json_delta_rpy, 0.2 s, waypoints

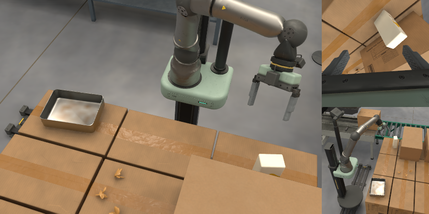R 473 346 1290, 53 -2 -85, 48 83 28, 110. Camera 1160 225 2023, -62 -19 -76, -30 95 0

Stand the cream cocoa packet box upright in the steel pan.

{"arm": {"position": {"x": 80.5, "y": 31.3, "z": -37.7}, "rotation": {"roll": -16.5, "pitch": -3.1, "yaw": 37.9}}}
